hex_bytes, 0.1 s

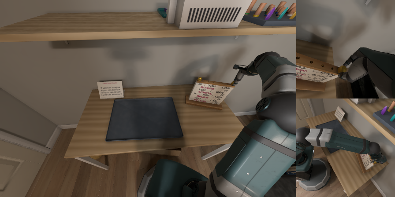R 582 427 521, 0 100 0, 57 0 82, 11, tips 14 28 125, 15 64 125, 7 44 72. Base. Head 26 49. Camera 1437, 0 75 66, 100 0 0

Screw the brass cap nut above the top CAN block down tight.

800800800800800800D767FE7D78017F4828800800800800800800800800800
